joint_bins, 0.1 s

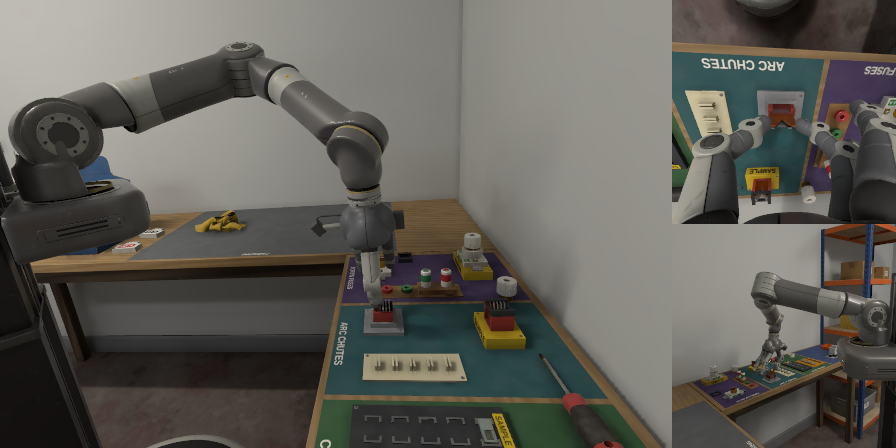R joints -9 72 -68 108 -74 -78 60, 483 -331 79, 9 2 -100, 68 73 7, 31, tips 0 -29 176, 30 94 176, 0 25 178, -30 102 174. Torso joints 824. Base. Camera 71 -812 414, 54 78 -30, 80 -59 -8

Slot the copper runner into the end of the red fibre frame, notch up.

129 129 129 128 129 128 127 28 128 128 128 128 128 128 128 128 128 128 128 128 128 128 128 128
